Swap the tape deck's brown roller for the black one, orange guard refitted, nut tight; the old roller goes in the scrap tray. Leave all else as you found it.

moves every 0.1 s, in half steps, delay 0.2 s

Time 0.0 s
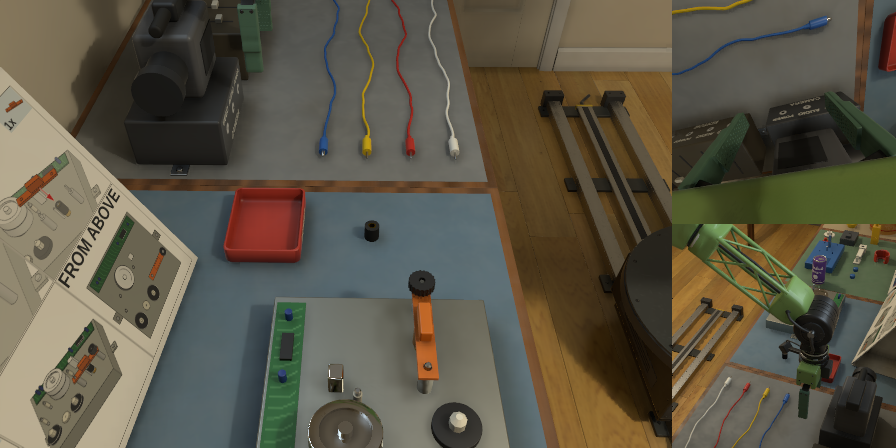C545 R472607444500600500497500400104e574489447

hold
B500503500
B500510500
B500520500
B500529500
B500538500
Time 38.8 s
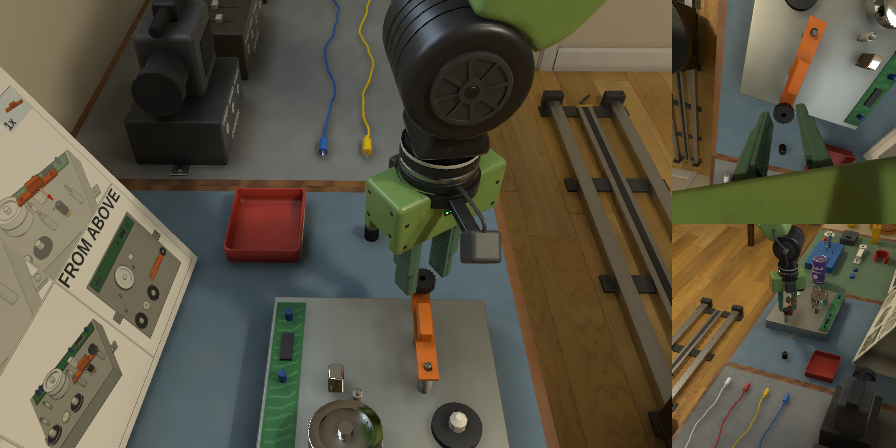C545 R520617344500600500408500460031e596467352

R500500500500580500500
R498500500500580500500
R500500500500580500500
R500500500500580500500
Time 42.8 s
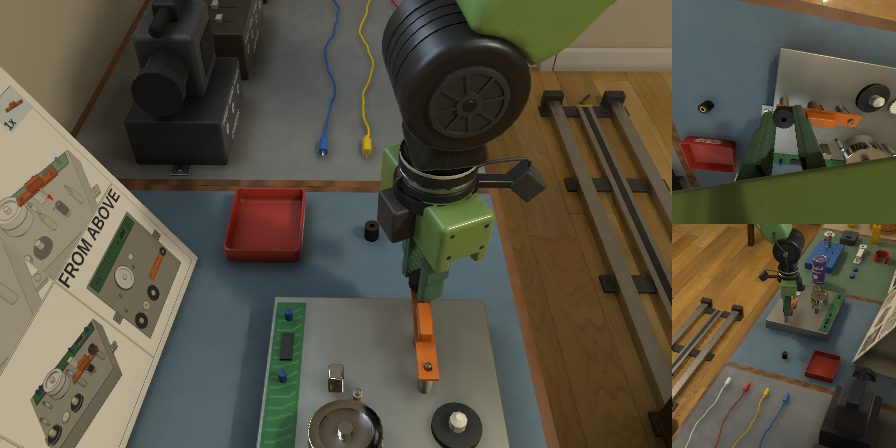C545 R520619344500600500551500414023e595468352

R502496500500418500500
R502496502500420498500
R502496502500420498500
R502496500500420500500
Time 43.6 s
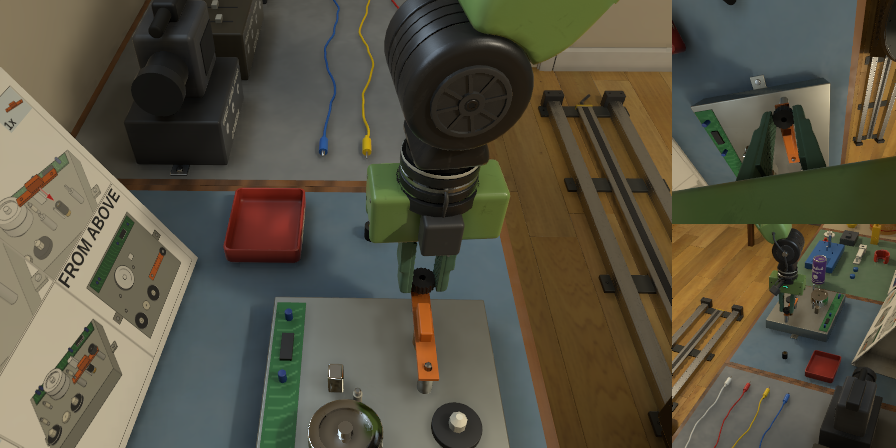C545 R520619344500600500598500520023e595468352

R500496502500420500500
R500496502500420500500
R500494502500420500500
R500498500500420500500
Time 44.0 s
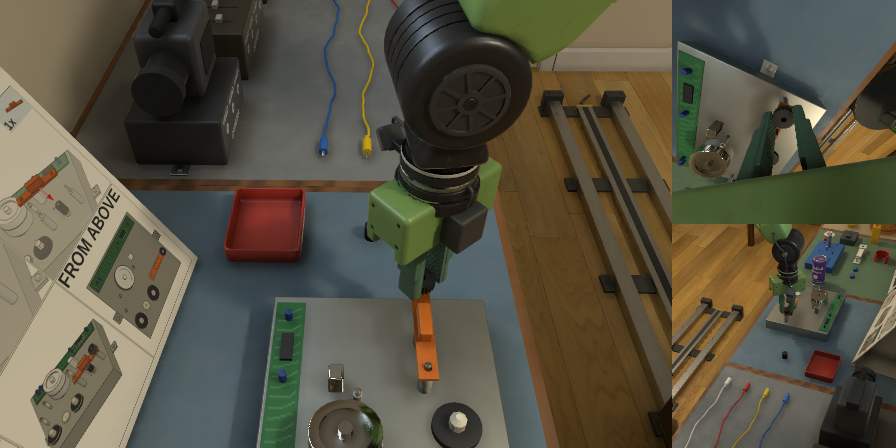C545 R520619344500600500568500574023e595467352

R500500500500444500500
R500500500500476500500
hold
hold
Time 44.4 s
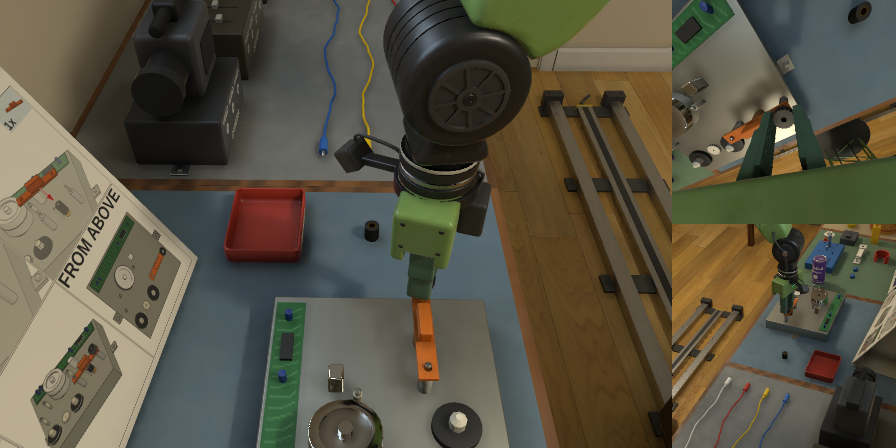C545 R520618344500600500526500597023e595467352

R500486500500514500500
R494476499500528500500
R470480498502532500500
R442496495500532500500
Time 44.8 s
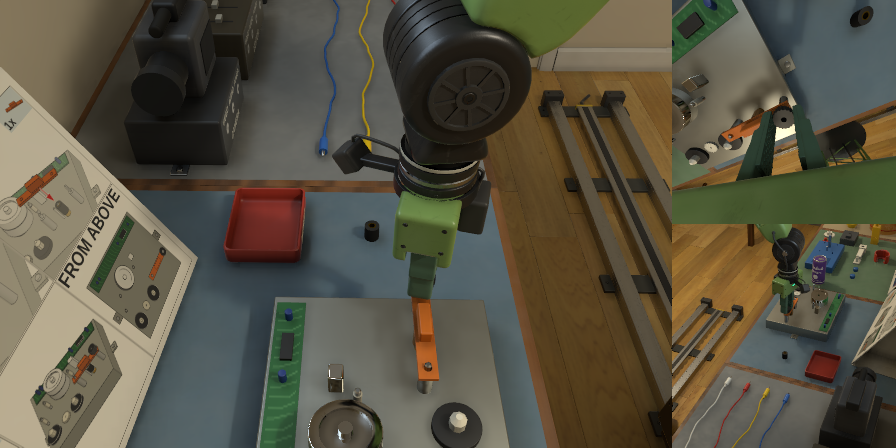C545 R520616344500600500532500595023e596466352

R428508493500532500500
R434516494500532500500
R460530496500532500500
R488540500500532502500
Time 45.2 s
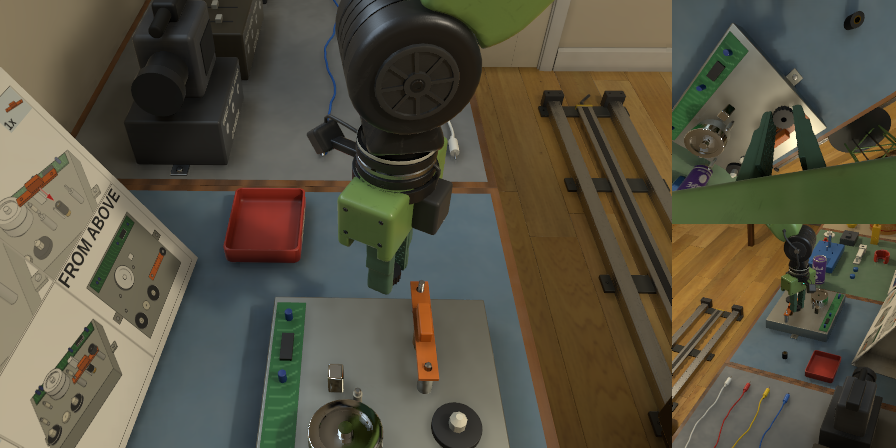C545 R508616343500600500554500584023e588473351

R500542500500532502500
R500542500500532500500
R500536500500532500500
R502524500500530500500
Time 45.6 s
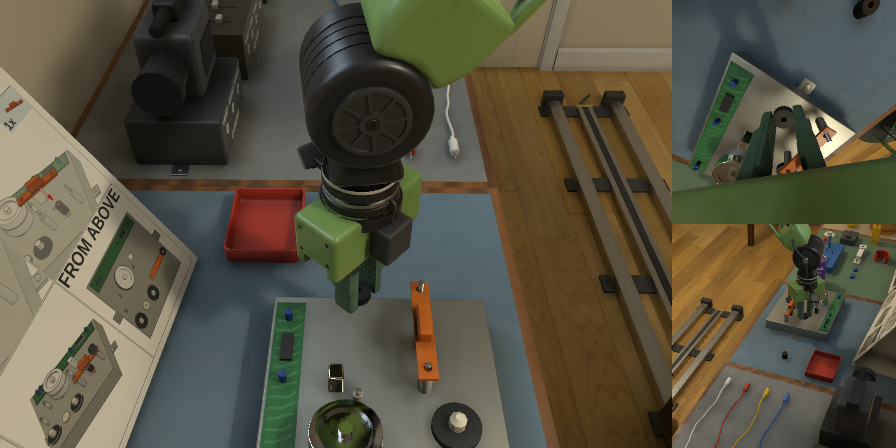C545 R504625342500600500573500568023e583478351

R500512500500518500500
R500506500
hold
hold
